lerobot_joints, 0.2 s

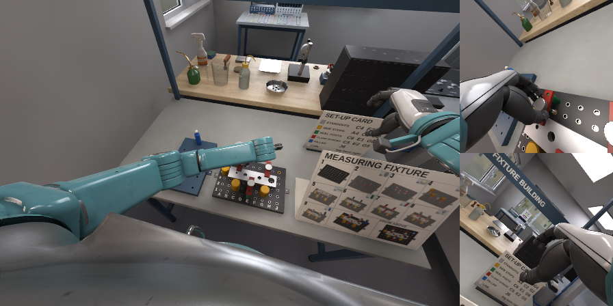R joints 42 63 -39 134 17 -69 62, 502 -269 384, 56 0 -83, 83 0 56, 65, tips 15 6 125, 24 87 125, 7 87 126. L joints 48 4 -70 77 9 -106 111, 473 64 99, 1 -1 -100, -61 -79 0, 33, tips 15 -23 125, 24 -71 125, 6 -71 126. Torso joints 472. Base. Head 14 53. Camera 97 18 660, 58 15 -80, 25 -97 0
{"right_j1.pos": 42.4, "right_j2.pos": 63.1, "right_j3.pos": -39.3, "right_j4.pos": 134.4, "right_j5.pos": 16.8, "right_j6.pos": -69.3, "right_j7.pos": 62.4, "right_grip.pos": 68, "right_thumb_x.pos": 15.0, "right_thumb_y.pos": 6.3, "right_thumb_z.pos": 124.6, "right_index_x.pos": 24.2, "right_index_y.pos": 86.5, "right_index_z.pos": 125.5, "right_middle_x.pos": 6.6, "right_middle_y.pos": 86.9, "right_middle_z.pos": 125.6, "left_j1.pos": 47.5, "left_j2.pos": 4.1, "left_j3.pos": -70.4, "left_j4.pos": 76.6, "left_j5.pos": 9.4, "left_j6.pos": -106.0, "left_j7.pos": 110.9, "left_grip.pos": 35, "left_thumb_x.pos": 15.0, "left_thumb_y.pos": -22.7, "left_thumb_z.pos": 124.7, "left_index_x.pos": 24.3, "left_index_y.pos": -70.6, "left_index_z.pos": 125.4, "left_middle_x.pos": 6.1, "left_middle_y.pos": -71.1, "left_middle_z.pos": 125.8, "t1.pos": 472.1, "forward.pos": 0.0, "left.pos": 0.0, "turn_left.pos": 0.0, "pan.pos": 14.3, "tilt.pos": 53.5}

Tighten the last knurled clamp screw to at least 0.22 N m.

{"right_j1.pos": 42.4, "right_j2.pos": 63.1, "right_j3.pos": -39.3, "right_j4.pos": 134.4, "right_j5.pos": 16.8, "right_j6.pos": -69.3, "right_j7.pos": 62.4, "right_grip.pos": 69, "right_thumb_x.pos": 15.1, "right_thumb_y.pos": 6.4, "right_thumb_z.pos": 124.6, "right_index_x.pos": 24.2, "right_index_y.pos": 86.3, "right_index_z.pos": 125.5, "right_middle_x.pos": 6.6, "right_middle_y.pos": 87.1, "right_middle_z.pos": 125.6, "left_j1.pos": 47.6, "left_j2.pos": 1.3, "left_j3.pos": -69.0, "left_j4.pos": 72.4, "left_j5.pos": 9.1, "left_j6.pos": -108.5, "left_j7.pos": 113.7, "left_grip.pos": 35, "left_thumb_x.pos": 15.7, "left_thumb_y.pos": -23.0, "left_thumb_z.pos": 124.7, "left_index_x.pos": 24.3, "left_index_y.pos": -70.6, "left_index_z.pos": 125.4, "left_middle_x.pos": 6.1, "left_middle_y.pos": -71.2, "left_middle_z.pos": 125.7, "t1.pos": 472.1, "forward.pos": 0.0, "left.pos": 0.0, "turn_left.pos": 0.0, "pan.pos": 14.3, "tilt.pos": 53.4}
